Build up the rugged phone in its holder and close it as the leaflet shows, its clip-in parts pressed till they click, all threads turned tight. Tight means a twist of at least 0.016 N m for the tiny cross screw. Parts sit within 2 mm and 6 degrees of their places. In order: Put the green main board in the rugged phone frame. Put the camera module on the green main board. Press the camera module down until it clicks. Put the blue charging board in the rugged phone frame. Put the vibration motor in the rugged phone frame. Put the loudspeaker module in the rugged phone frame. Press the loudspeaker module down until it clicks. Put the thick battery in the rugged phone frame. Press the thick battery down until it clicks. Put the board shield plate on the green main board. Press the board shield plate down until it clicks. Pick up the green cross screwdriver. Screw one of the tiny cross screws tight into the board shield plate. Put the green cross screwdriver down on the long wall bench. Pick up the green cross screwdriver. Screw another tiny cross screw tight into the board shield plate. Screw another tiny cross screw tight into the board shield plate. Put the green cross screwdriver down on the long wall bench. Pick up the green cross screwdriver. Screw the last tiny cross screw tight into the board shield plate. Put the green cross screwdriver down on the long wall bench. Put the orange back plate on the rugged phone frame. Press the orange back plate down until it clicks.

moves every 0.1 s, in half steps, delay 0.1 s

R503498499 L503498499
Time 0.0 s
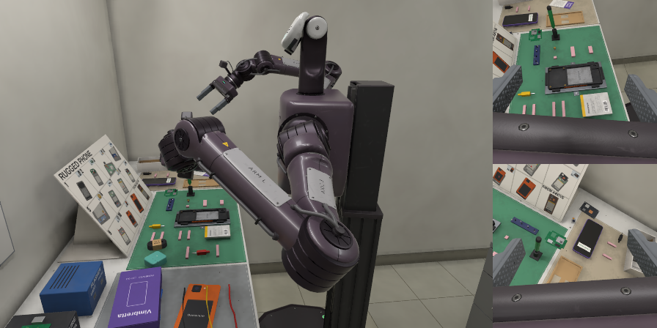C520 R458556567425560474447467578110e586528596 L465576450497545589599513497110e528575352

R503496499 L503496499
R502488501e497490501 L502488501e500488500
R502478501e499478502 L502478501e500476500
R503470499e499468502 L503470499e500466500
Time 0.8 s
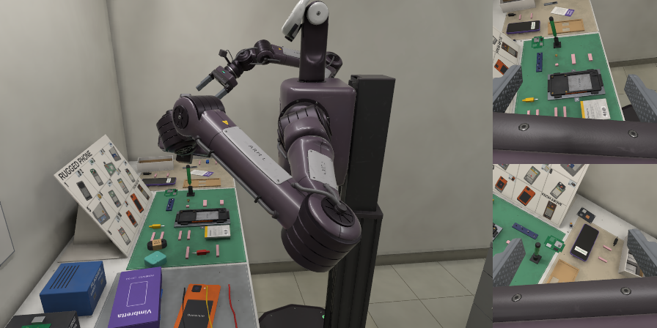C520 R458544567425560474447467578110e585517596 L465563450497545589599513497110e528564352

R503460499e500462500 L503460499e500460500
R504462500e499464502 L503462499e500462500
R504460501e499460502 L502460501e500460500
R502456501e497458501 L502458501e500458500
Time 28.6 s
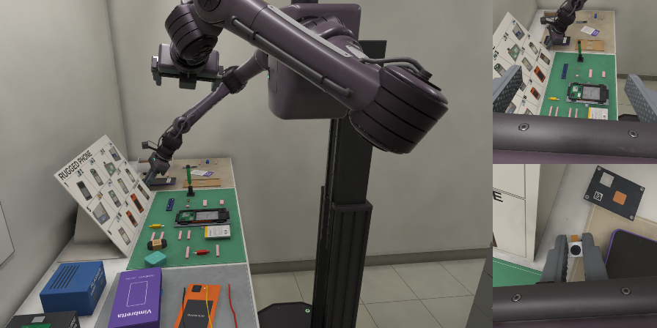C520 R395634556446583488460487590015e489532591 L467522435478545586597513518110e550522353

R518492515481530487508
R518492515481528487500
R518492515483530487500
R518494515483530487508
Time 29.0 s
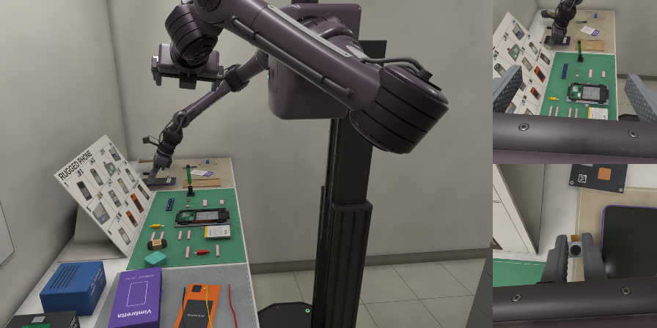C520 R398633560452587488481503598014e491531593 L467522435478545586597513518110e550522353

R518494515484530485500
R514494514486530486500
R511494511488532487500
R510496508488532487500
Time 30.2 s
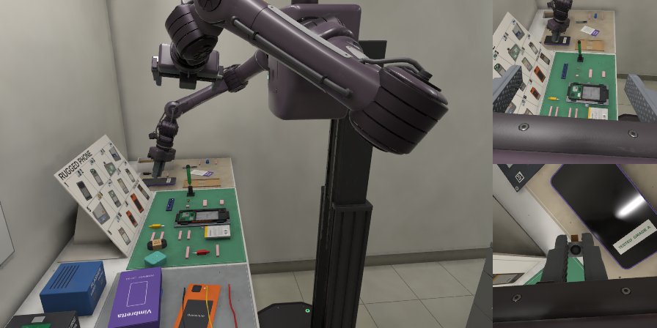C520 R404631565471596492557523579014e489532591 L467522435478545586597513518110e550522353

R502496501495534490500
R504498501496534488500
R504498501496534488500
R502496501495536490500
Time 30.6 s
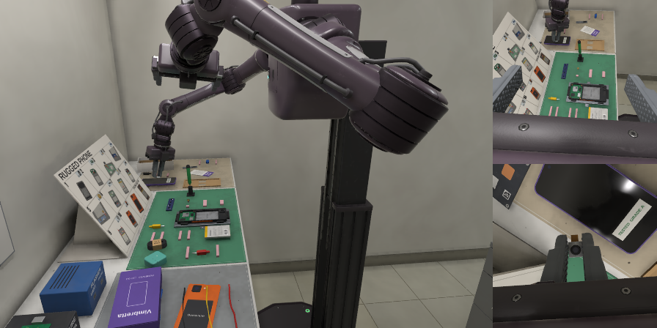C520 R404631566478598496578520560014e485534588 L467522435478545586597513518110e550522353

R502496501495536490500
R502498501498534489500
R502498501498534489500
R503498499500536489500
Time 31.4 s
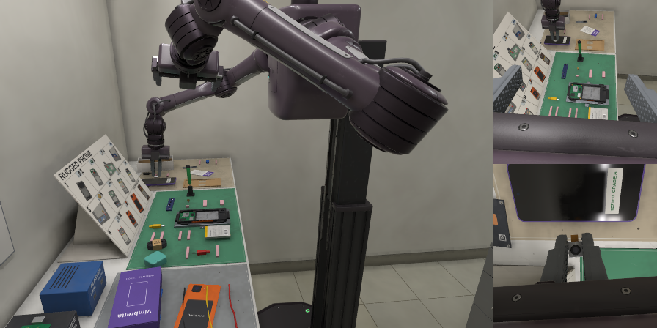C520 R404630565494600501599506509014e477536577 L467522434478545586597513518110e550522353

R503496499501536492500
R503496499504536491500
R503498497504534489500
R505498498504534489500
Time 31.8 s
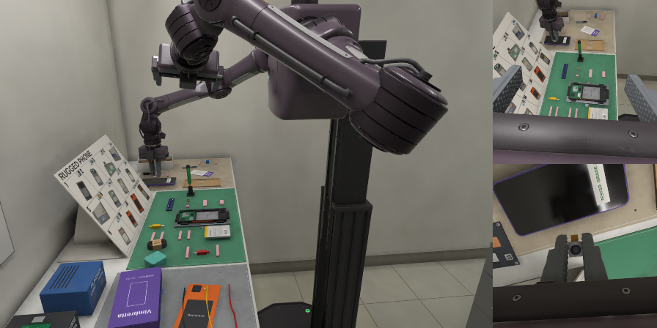C520 R404630565501600503599500485014e473536572 L467522435478545586597513518110e550522353

R507496498505536491500
R507496498505536491500
R506496500505534491500
R506494500505534491500e463470427
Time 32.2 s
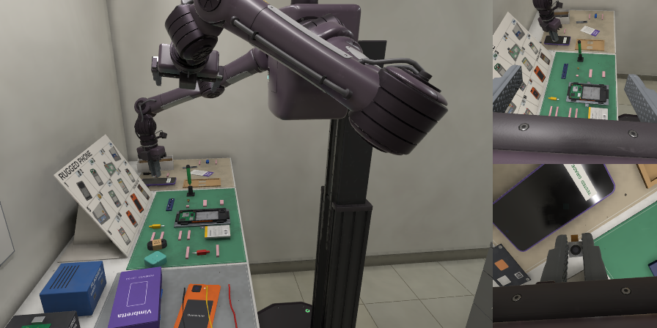C520 R404630565510599505591493458014e467534562 L467522434478545586597513518110e550522353

R512494496506534489500e479478454
R524500494507534488500e495496490
R523498500509534488500e504506506
R522494504508534490500e506508507
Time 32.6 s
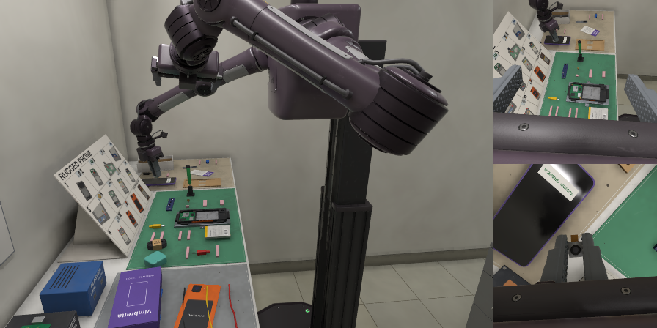C520 R406629564521598507574489433014e463530553 L467522434478545587597513518110e550522353

R521494501510534491500e505508504
R521494501511534489500e505510504
R524494498509534488500e507512505
R530494500511534489500e509518505
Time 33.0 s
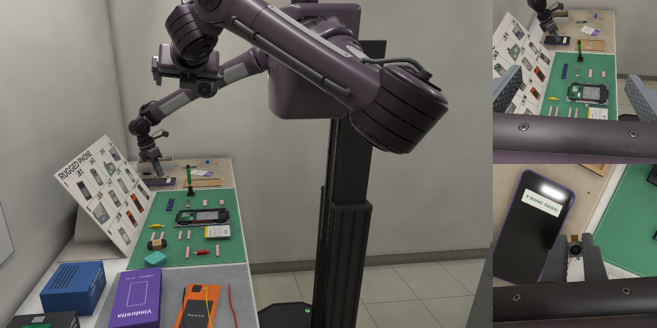C520 R410629564529595507555489417014e464532554 L467522434478545586597513518110e550522353

R535492504512532490500e512520507
R543494505511532489500e514522507
R545492504511532489500e514522507
R546492502513532488500e513520505
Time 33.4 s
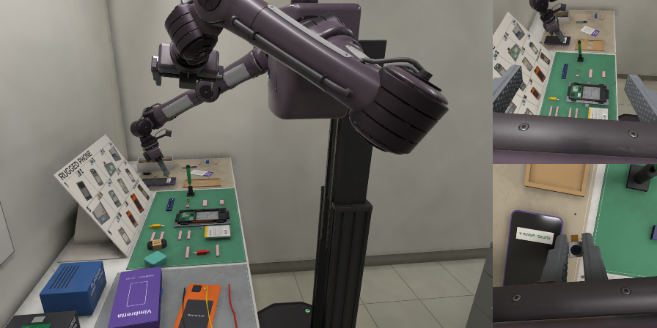C520 R418627565540591506529494404014e468538557 L467522434478545586597513518110e550522353

R542492501513530488500e509514504
R534494500508522490500e506510502
R523496500504514495500e504506501
R515496501503508497500e502502501
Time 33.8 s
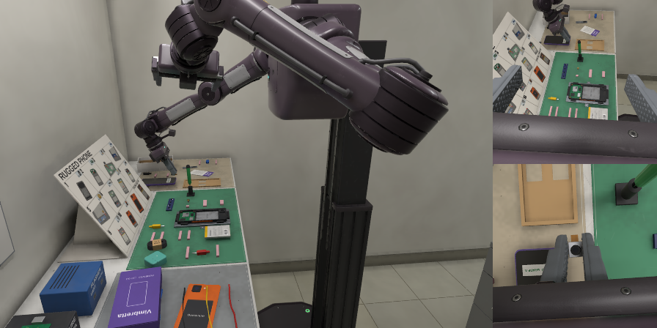C520 R425626565547588505511499401014e469540558 L467522434478545587597513518110e550522353

hold
hold
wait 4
R506498502
hold
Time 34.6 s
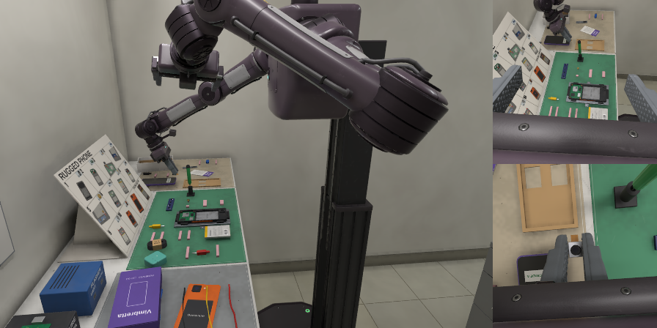C520 R425626565548588505510500400014e470540558 L467522434478545586597513518110e550522353

hold
hold
B499502500
B498509500
B496520500
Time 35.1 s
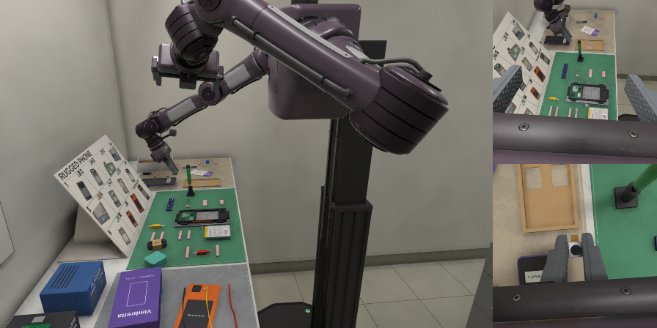C520 R426626565548588505510500400014e470540558 L467522434478545586597513518110e550522353

R505494493 B494530500
B492538500
B490546500
B488552499
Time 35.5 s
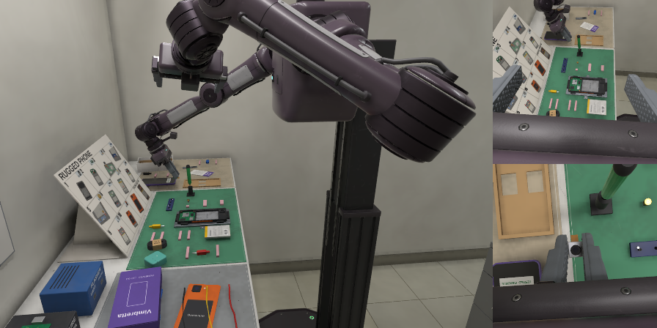C520 R430626551548588504510500400014e475540540 L471522420478545586597513518110e555522335

B488555499
B488557499
B487558500
B487557500
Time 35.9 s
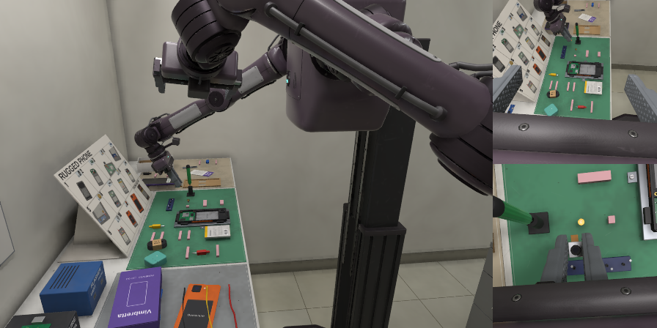C520 R437626526548588504509500400014e482540515 L479522396478545587598513518110e562522310

B488554500
B490550499
B491543499
R502500505 B492536500
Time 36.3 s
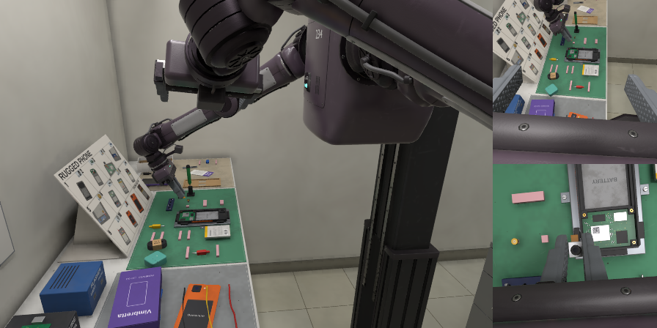C520 R445626503548588505509500400014e489540494 L486522371478545587598513518110e568522288

B494527500
B496517500
hold
hold
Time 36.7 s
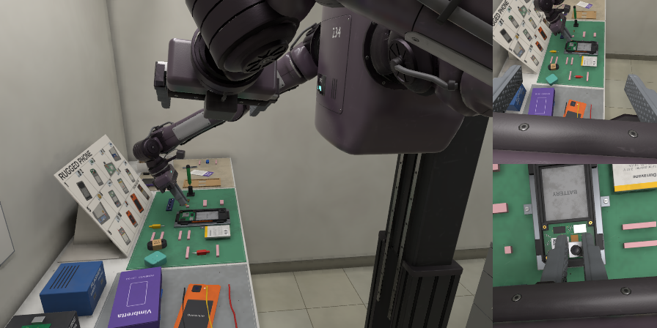C520 R448626493548588505509500400014e492540486 L489522361478545587598513518110e571522280

hold
hold
hold
hold
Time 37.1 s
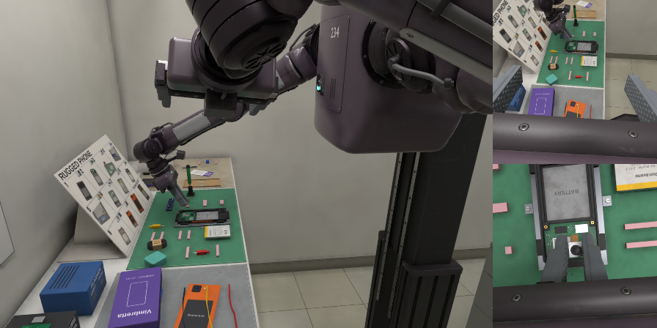C520 R447627494548588504509500400014e491540486 L488522363478545586598513518110e571522281

hold
hold
hold
R514508497500498504500
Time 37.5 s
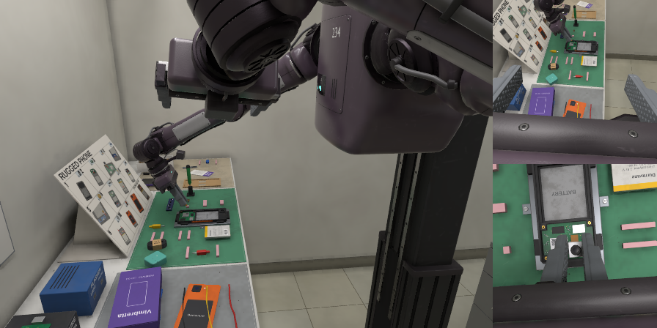C520 R447626493548588505509500400014e491540486 L488522362478545587598513518110e571522280

R522514491502496511500e529546490
R511514498503498510500e532548489
R495510507502500505500
R489506500498500495500
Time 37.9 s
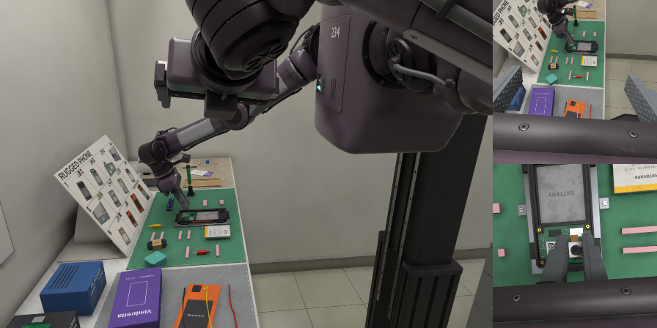C520 R449629493543590506511502401014e496548484 L488522362478545587598513518110e571522280

R493508495496502488500
R497514497497502490500
R501522498
R504514501
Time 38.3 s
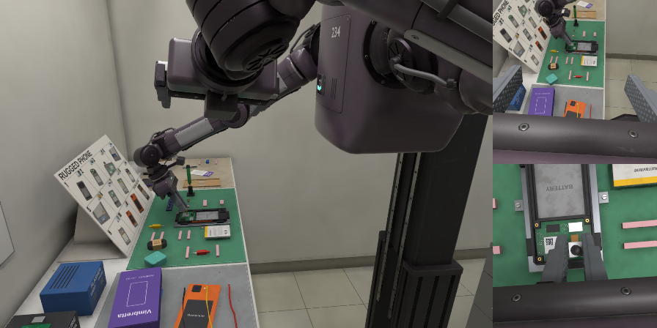C520 R447632492549587504510499400014e494545484 L488522362478545587598513518110e571522280

R504502501501500503500
hold
R504498500
hold
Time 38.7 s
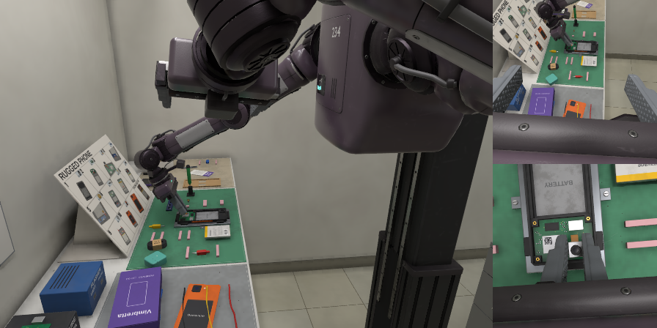C520 R447634492548588505510500400014e494545484 L488522362478545587598513518110e571522280

hold
R503506497500504500500
R503516497500506500500
R504518500
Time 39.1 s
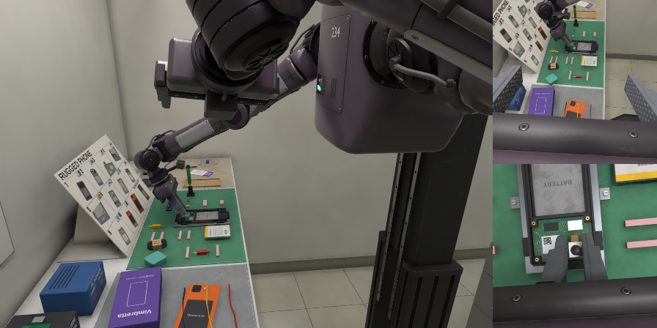C520 R447635492548588504508500400014e494545483 L488522362478545587598513518110e571522280

R504514500499502502500e502506494
Re503506497
R504500501500500500500
R504498501
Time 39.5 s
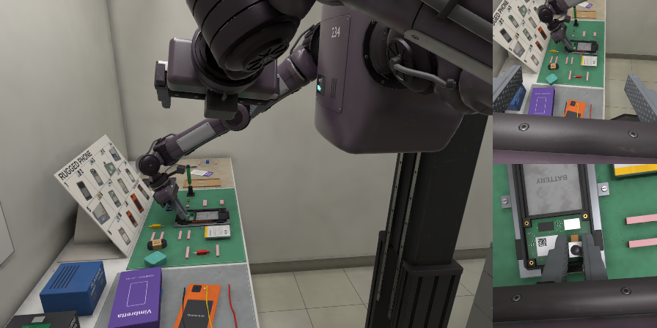C520 R447638492548588503507500400014e495546483 L488522362478545587598513518110e571522280

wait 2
R504498500500500500510
R504498500500500500503
R504496501
R504494501
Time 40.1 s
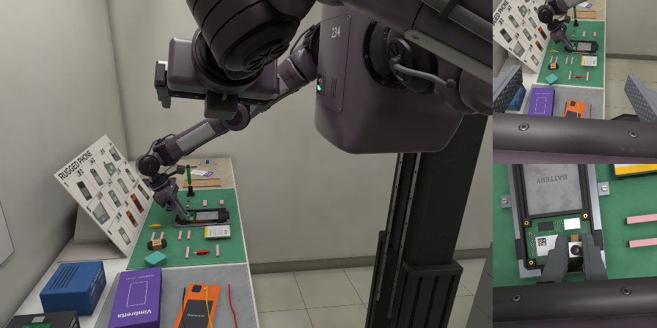C520 R447638492548588503507500400014e494546483 L488522362478545587598513518110e571522280

R504492501
R504488501
R504486501
hold
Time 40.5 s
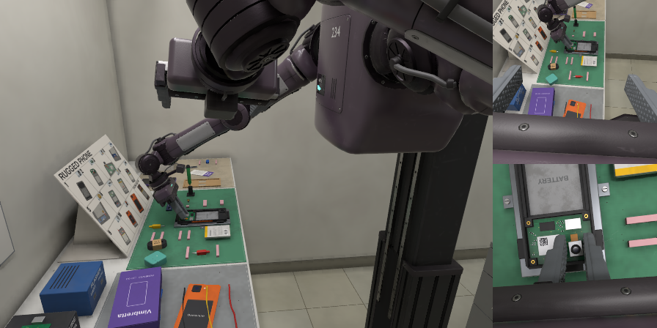C520 R447637492548588503507500400017e495546483 L488522362478545587598513518110e571522280

R504496500
R505498498500500500491
hold
hold
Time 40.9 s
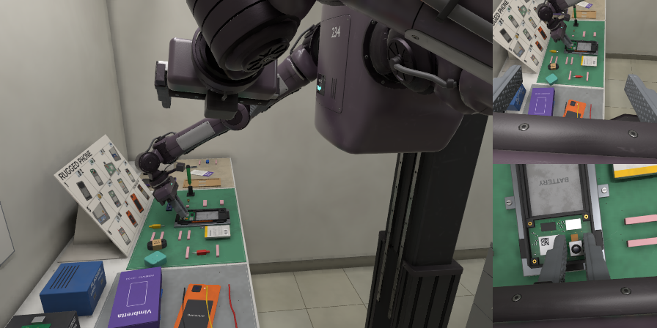C520 R447636492548588503507500400017e495546483 L488522362478545587598513518110e571522280

hold
hold
hold
hold
R504502501
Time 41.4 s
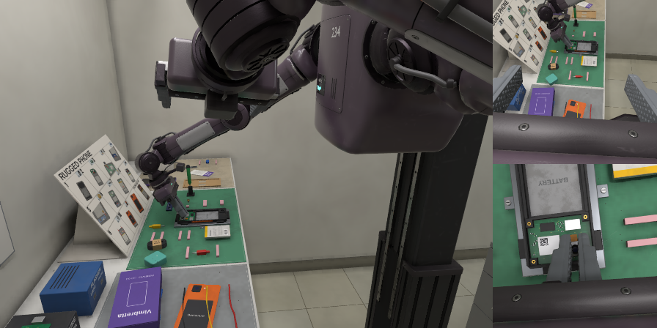C520 R447636492548588503507500400007e495546483 L488522362478545587598513518110e571522280

R504506501
R504508500e501506496
R503508499e504508495
R504508501e504506495
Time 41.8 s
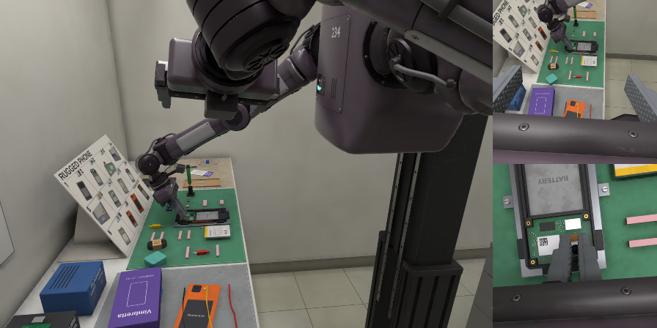C520 R447638492548588503507500400007e495547483 L488522362478545587598513518110e571522280

R504510500e504506495
R504514500
hold
R504514500
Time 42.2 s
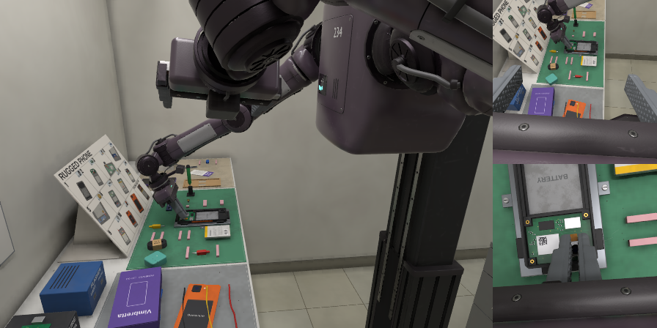C520 R447638492548587503507500400007e495547482 L489522362478545587598513518110e571522280

hold
R504514501
R503516503
R504516500
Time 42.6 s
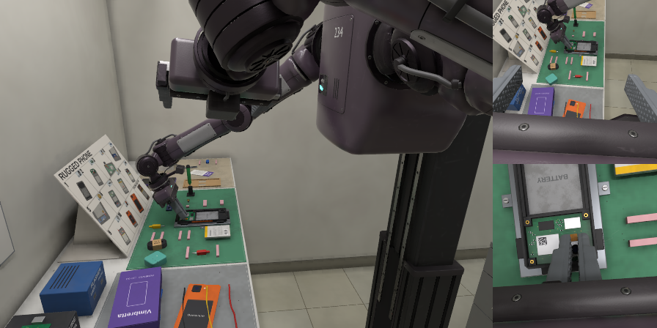C520 R447638492549587503507500400007e495546482 L489522362478545587598513518110e571521280

R505516498
hold
R504516500
hold
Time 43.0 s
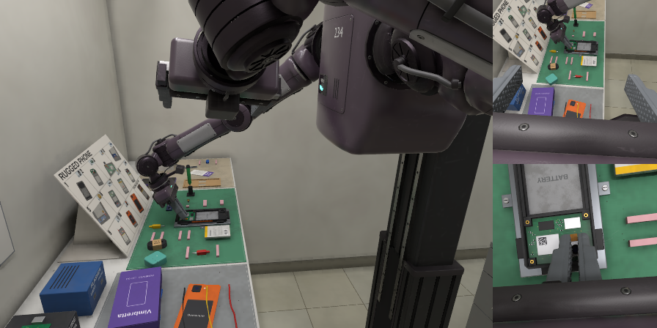C520 R447638492549587503507500400007e495547482 L489522362478545587598513518110e571521280

hold
hold
R504508500
R504502500
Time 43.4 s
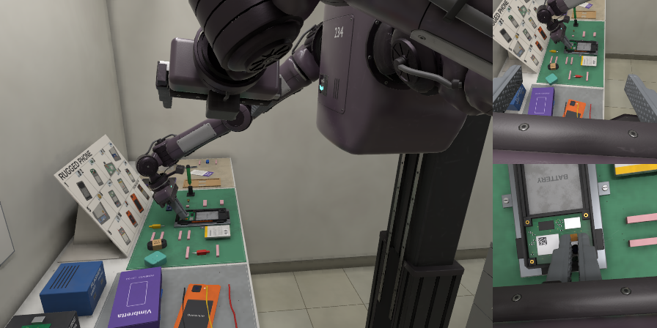C520 R447638492549587503507500400007e495547482 L489522362478545587598513518110e571521280

R506496500
R506492500
R506488500
R506486500
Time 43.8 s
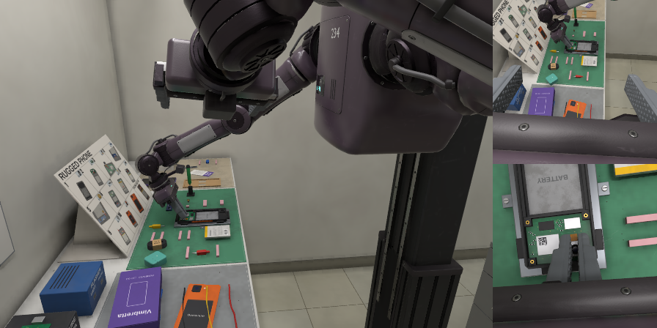C520 R447637492548588503507500400007e497549482 L488522362478545587598513518110e571522280

R504486500
R502486501
R502490501
R504492500500500500535
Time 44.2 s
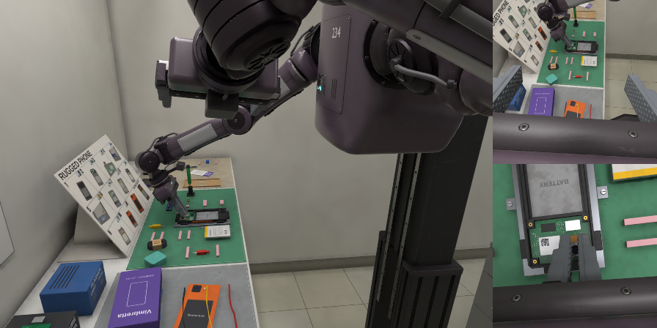C520 R447635492548588503507500400007e497549482 L488522362478545587598513518110e571522280

R504494500
hold
hold
hold
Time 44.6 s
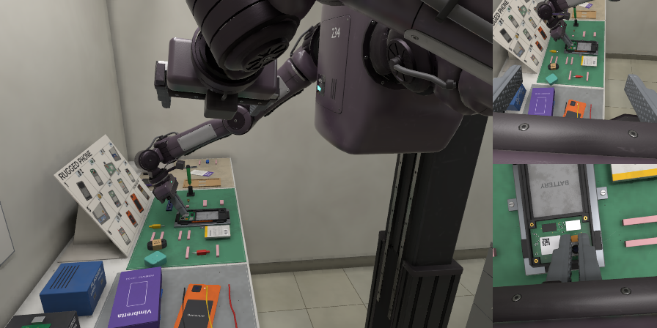C520 R447634492548588503507500400019e497549482 L488522362478545587598513518110e571522280

hold
hold
hold
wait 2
R502486501497494501500
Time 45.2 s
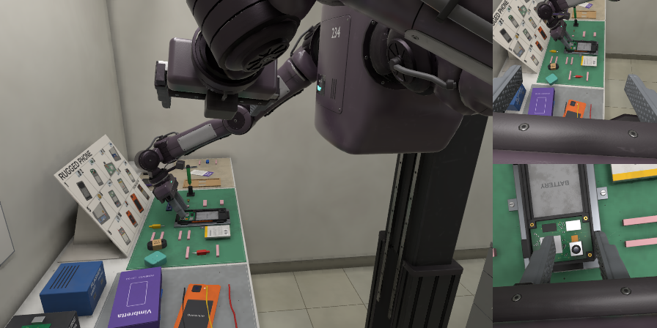C520 R447634492548588503507500400042e497549482 L488522362478545587598513518110e571522280

R498476499495486502500e493490502
R495482496492478505500e488484504
R493490495489470507500
R491496495487466506500
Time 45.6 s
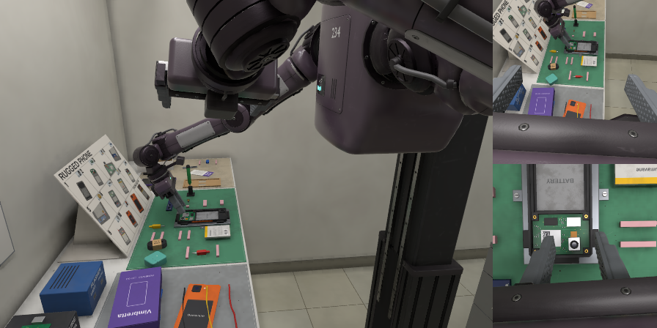C520 R446631491544589506523495403042e496548483 L488522362478545587598513518110e571522280

R489496496489466507500
R489496496489466507500
R491498496489466507500
R491498496489466507500
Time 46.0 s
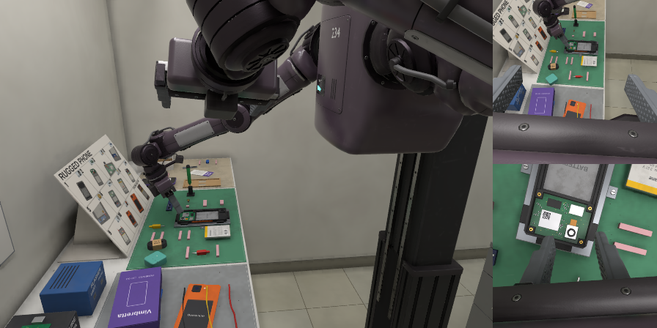C520 R443631490539592508546489412042e496548483 L488522362478545587598513518110e571522280

R491496495489466507500
R491496495489466507500
R493498495489464507500
R498496495492464505500
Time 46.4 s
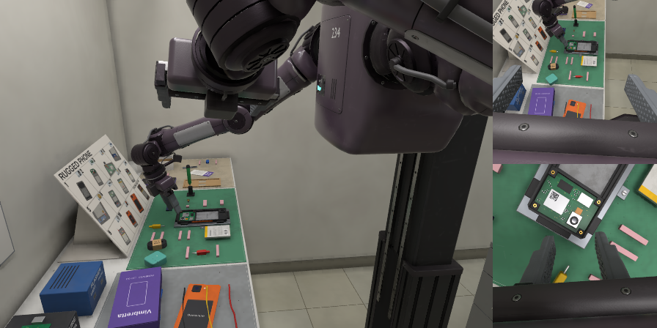C520 R440630489531595510571485431042e497549483 L488522362478545587598513518110e571522280

R500496494494464504500e515518495
R498496493494464504500e522526491
R500496494492464505500e522526491
R500496494493464506500e522522493
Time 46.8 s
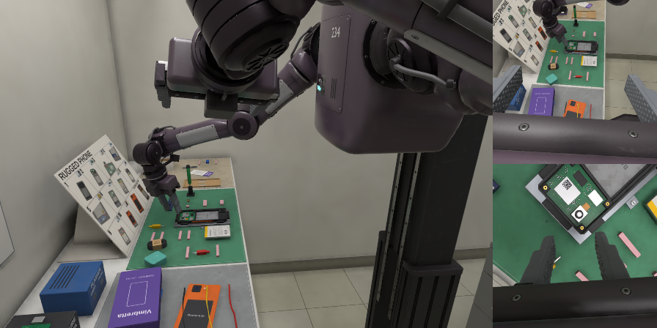C520 R439630487524596513588485455042e501554482 L488522362478545587598513518110e571522280

R500498494494464504500e522522493
R498496495494464504500e519520494
R498496495494466504503e520518497
R500496494496464505500e521518495
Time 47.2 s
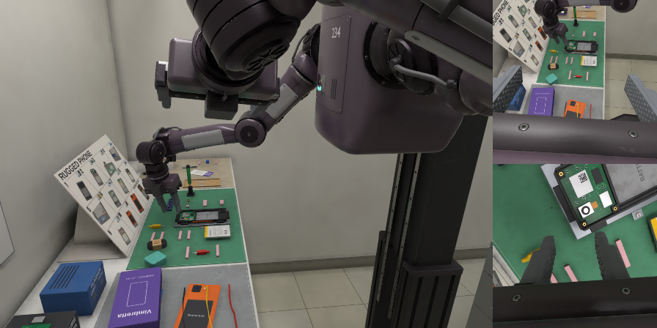C520 R438629486517598514597486481042e506559480 L488522362478545587598513518110e571522280

R503496493499464504500e522518498
R503496493499464504500e522516498
R502496494499462504500e521514501
R504496495499462504500e521514501
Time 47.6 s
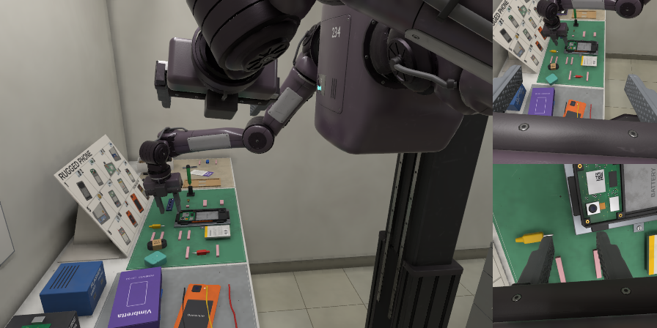C520 R438629484510598517599489506045e511562479 L488522362478545587598513518110e571522280

R504496495499464504500
R503496493499464504500e517508506
R502496494499464502500e517506506
R503496493501464503500
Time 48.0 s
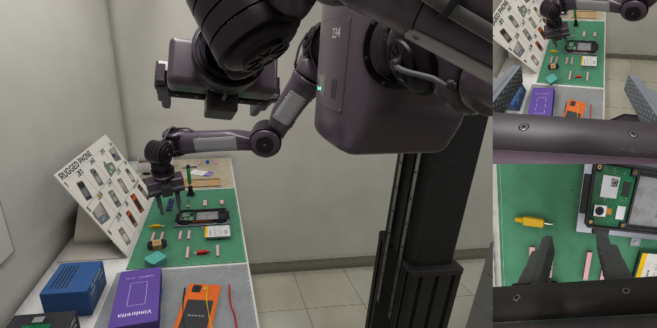C520 R438628483502598518592491538045e517566480 L488522362478545587598513518110e571522280

R503496493501464503500e515504512
R505496491501464503500e515506512
R505496493503464503500e513504516
R506496496506462502500e515504516
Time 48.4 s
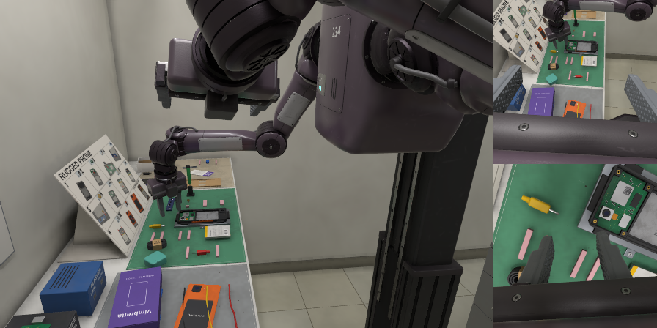C520 R438628481496598519580492559045e519567482 L488522362478545587598513518110e571522280

R505496493504464501500
R505496493504464501500
R505494493506464502500
R505494491506464502500
